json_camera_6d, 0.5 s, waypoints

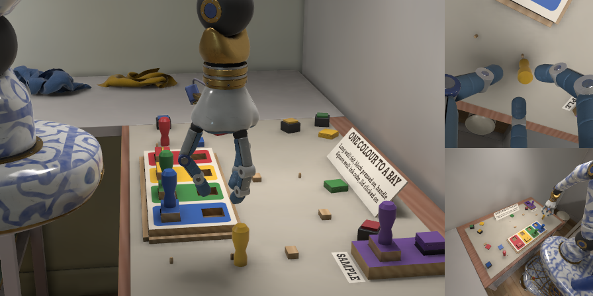R 4 54 984, 0 94 33, 100 -1 2, 40, tips 0 -28 147, 24 14 147, -25 14 147. Base. Camera 507, 0 -94 -33
{"arm": {"position": [0.004, 0.054, 0.984], "rotation": [-0.024, -0.332, 0.943, 1.000, -0.008, 0.023], "gripper": 0.040, "thumb": [0.000, -0.028, 0.147], "index": [0.024, 0.014, 0.147], "middle": [-0.025, 0.014, 0.147]}, "base": [0.000, 0.000, 0.000]}

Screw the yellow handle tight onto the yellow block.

{"arm": {"position": [0.025, 0.082, 0.979], "rotation": [-0.547, -0.276, 0.790, 0.837, -0.189, 0.514], "gripper": 0.040, "thumb": [0.000, -0.028, 0.147], "index": [0.024, 0.014, 0.147], "middle": [-0.025, 0.014, 0.147]}, "base": [0.000, 0.000, 0.000]}
